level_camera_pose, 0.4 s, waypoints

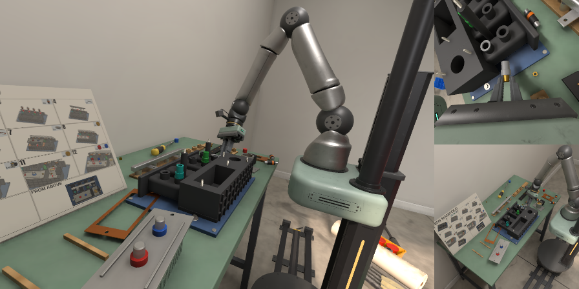R 57 253 798, -22 82 -53, -63 29 72, 12. Base. Camera 311, 3 26 97, 99 -12 0
R514563450478582447437529572012 B500500500

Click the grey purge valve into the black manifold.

R487556478479585451419513557000
